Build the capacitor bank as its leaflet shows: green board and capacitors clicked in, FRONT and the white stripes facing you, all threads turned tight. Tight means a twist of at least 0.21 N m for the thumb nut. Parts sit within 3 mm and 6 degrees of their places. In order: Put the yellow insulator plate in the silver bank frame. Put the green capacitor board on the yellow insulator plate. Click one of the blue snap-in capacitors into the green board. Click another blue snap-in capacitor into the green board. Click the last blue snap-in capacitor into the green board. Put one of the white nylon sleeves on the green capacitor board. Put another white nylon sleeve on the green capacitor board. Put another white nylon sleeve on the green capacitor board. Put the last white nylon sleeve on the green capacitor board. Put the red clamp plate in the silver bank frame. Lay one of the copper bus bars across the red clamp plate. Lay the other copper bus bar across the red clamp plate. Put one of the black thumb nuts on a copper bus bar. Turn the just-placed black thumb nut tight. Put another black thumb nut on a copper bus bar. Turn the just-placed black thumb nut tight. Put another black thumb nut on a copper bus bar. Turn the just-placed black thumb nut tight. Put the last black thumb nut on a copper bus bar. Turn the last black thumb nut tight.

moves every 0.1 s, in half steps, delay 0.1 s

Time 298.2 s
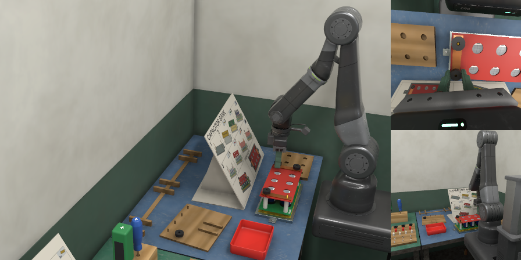C526 R578727646500600500479500402026e611588613

hold
hold
R501498497500492500500
R501498497500456500500
R502500499500416500500
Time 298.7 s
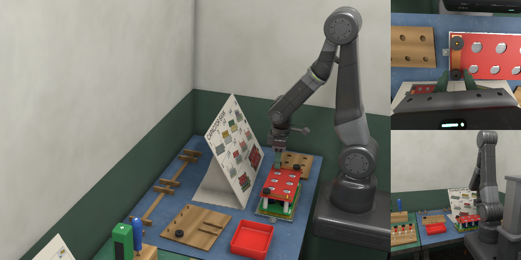C526 R578727646500600500479500402036e611588613

R500500500500398500500
R500500500500394500500
R500498500500392500500
R500500500500392500500
R500500500500394500500
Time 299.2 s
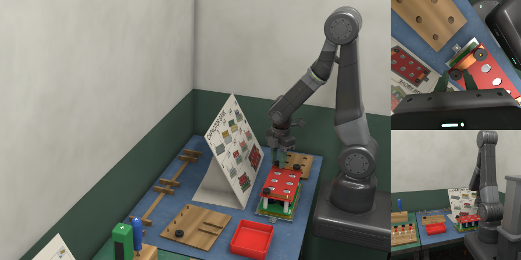C526 R578727645500600500562500422036e611588613

R502500499500394500500
R502498499500392500500
R502500499500392500500
R500500500500394500500
R500500500500394500500
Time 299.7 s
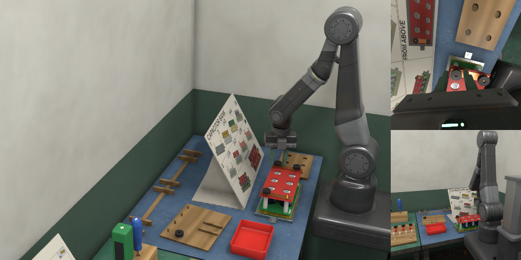C526 R579727646500600500600500508036e611588613

R500498500500392500500
R502500499500392500500
R501500497500394500500
R499500498500394500500
R500498500500392500500
